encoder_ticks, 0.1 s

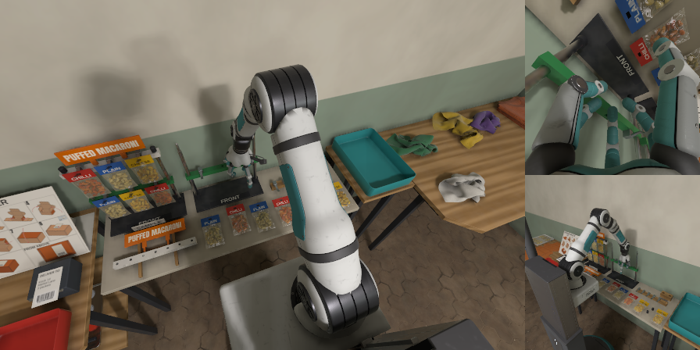R joints -2 44 99 13 28 -97, 649 50 219, 16 11 -98, 1 99 11, 34, tips 0 -26 147, 89 -29 145, 14 20 146, -14 20 146, -25 -8 147. Torso joints 788. Base. Camera 14 162 1007, 57 -20 -79, -33 -94 0
2022,2543,3175,2190,2372,941,34,0,-26,147,89,-29,145,14,20,146,-14,20,146,-25,-8,147,788,0,0,2048

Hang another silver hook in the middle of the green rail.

2078,2545,3204,2205,2346,868,34,0,-27,146,89,-29,145,15,21,146,-15,21,146,-25,-9,146,788,0,0,2048
